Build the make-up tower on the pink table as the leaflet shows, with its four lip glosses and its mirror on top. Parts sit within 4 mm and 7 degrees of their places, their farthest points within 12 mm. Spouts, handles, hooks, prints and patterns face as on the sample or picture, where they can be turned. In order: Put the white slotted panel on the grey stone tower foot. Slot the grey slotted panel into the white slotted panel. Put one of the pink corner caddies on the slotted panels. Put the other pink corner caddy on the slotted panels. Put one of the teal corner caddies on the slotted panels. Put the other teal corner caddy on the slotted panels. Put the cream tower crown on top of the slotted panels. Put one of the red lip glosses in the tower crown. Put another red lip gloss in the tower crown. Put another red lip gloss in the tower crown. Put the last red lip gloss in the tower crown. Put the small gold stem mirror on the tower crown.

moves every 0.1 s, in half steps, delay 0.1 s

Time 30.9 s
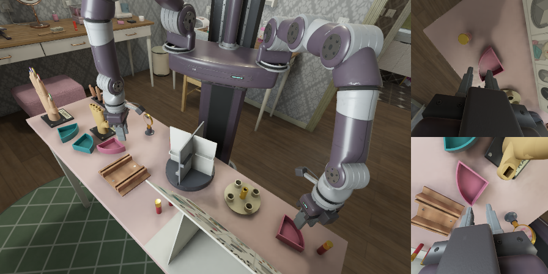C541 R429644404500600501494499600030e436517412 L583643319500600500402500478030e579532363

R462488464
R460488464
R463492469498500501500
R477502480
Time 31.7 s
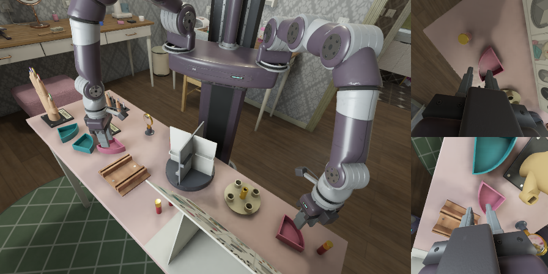C541 R418644393501600501494499600030e432520410 L583643319500600500402500478030e579532363

hold
hold
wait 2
R499500502
hold
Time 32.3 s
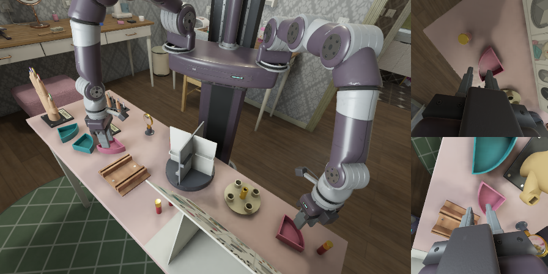C541 R418644393500600501494499600030e432520410 L583643319500600500402500478030e579532363

hold
hold
R499512502
R499528502
R498538501
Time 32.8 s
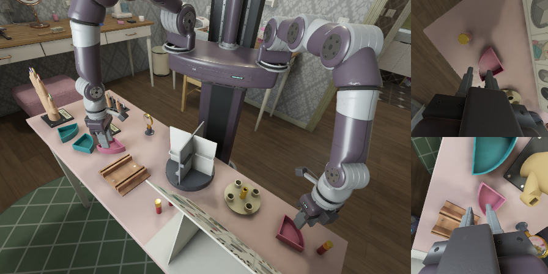C541 R418646394501600501494499600030e431523410 L583643319500600500402500478030e579532363

R500540500
R501536502
R501528504
R501518502
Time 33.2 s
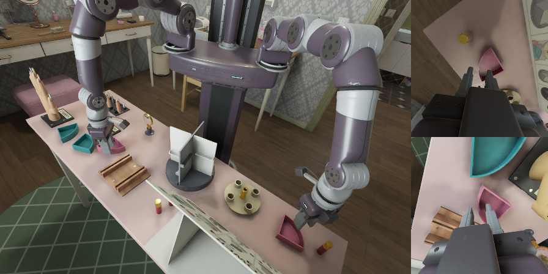C541 R418654393501600501494499600030e430529409 L583643319500600500402500478030e579532363

R500510500
hold
hold
R501498502500500500470
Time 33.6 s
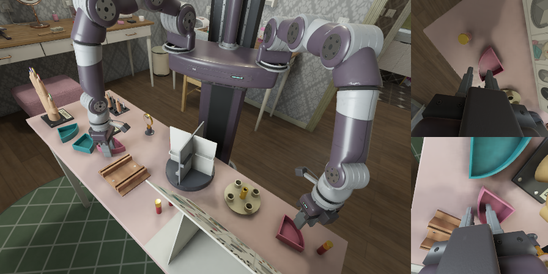C541 R418657393501600501494499600030e430532408 L583643319500600500402500478030e579532363

hold
hold
hold
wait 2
R501474502
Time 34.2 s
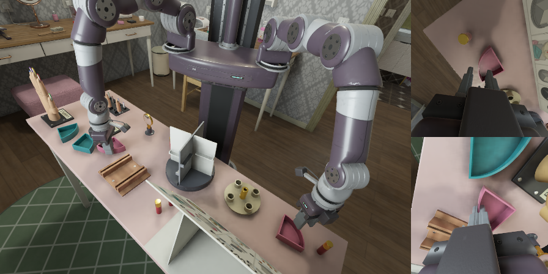C541 R418657393501600501494499600003e430532408 L583643319500600500402500478030e579532363

R501448502
R501422502
R501406502500502500500
R501398502500506500500
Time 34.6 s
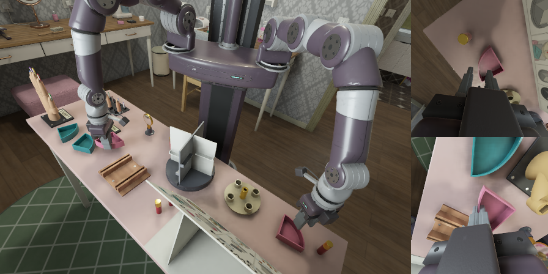C541 R418645393500600500494500600003e433518411 L583643319500600500402500478030e579532363

R502402499501512498500
R508428485501522498500
R517458468501534498500
R530482453501538498500
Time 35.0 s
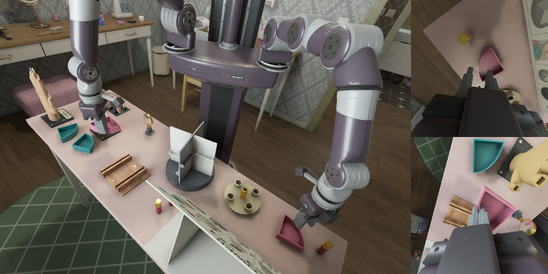C541 R418628392501600500503500600003e436507415 L583643320500600500402500478030e579532363

R537496445499538498500
R543500443499538498500
R548502445499538498500
R552502451499538498500
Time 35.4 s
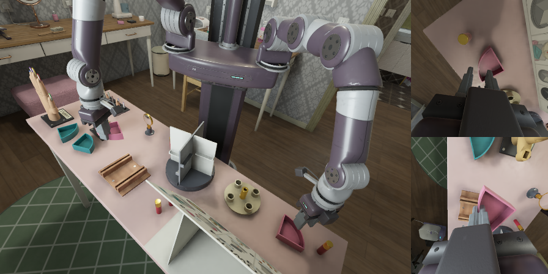C541 R426627381502600501531498595003e443508409 L583643319500600500402500478030e579532363

R557504455499538496500
R562504462499540496500
R565504467499538498500
R570504474501538497500
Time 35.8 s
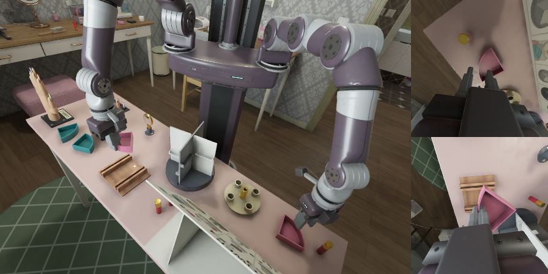C541 R438628371503600501557497582003e450510403 L583643319500600500402500478030e579532363

R572502482501538497500
R572502490501538498500
R572504497501538498500
R573506500501540498500
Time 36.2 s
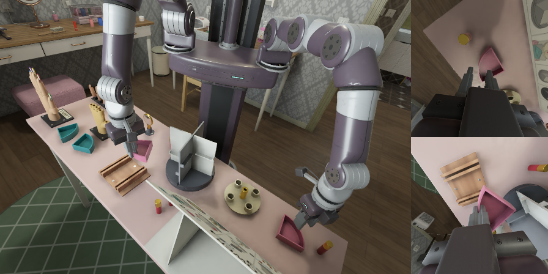C541 R453629366504600502578496563003e460511399 L583643319500600500402500478030e579532363

R573504505503538497500
R568506510504532499500
R559508513502524499500
R546512515
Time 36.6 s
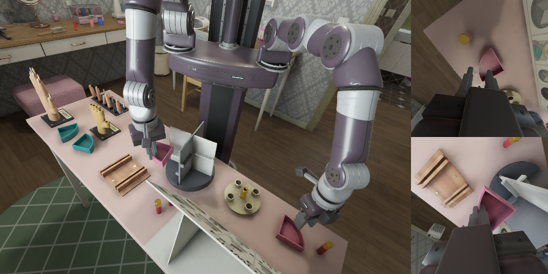C541 R468630367505600503592494539003e469511397 L583643319500600500402500478030e579532363

R536514514499504498500
R522512510
R511506507
R506502505
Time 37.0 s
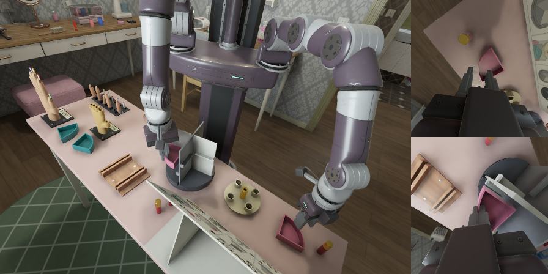C541 R476633369505600502594494534003e474512397 L583643319500600500402500478030e579532363

R501500502
hold
hold
hold
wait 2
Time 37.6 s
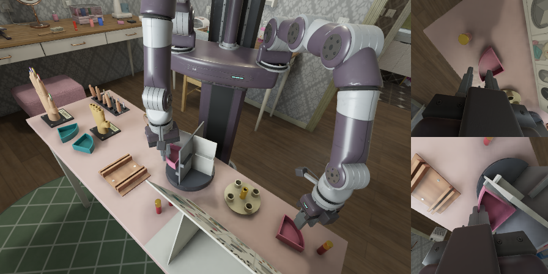C541 R477634369505600502594494534003e475512397 L583643319500600500402500478030e579532363

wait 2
R506502505
R511508507
R512512507
R510512505
R506512505
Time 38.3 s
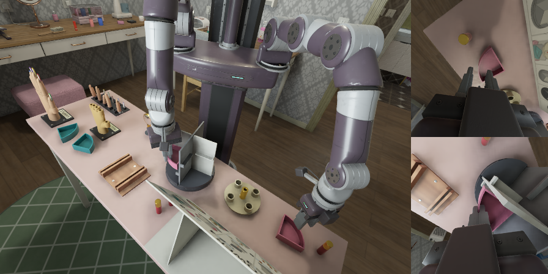C541 R479635370505600502594494534003e476513396 L583643319500600500402500478030e579532363

R501510504499498498500
R499510502
R499510503
R499510503
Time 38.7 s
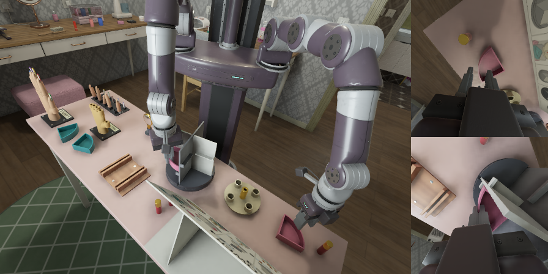C541 R479638371506600503594493535003e476516395 L583643319500600500402500478030e579532363

R499512503
hold
hold
R499500502
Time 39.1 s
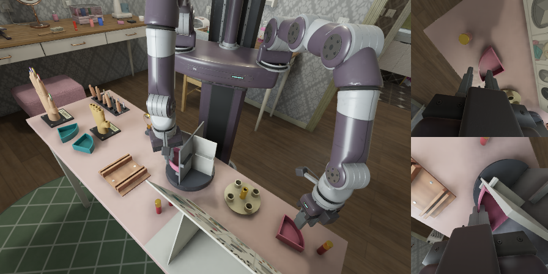C541 R479639371506600504594493535003e476517395 L583643320500600500402500478030e579532363

R501490502
R499478502
R498470501
R499476503
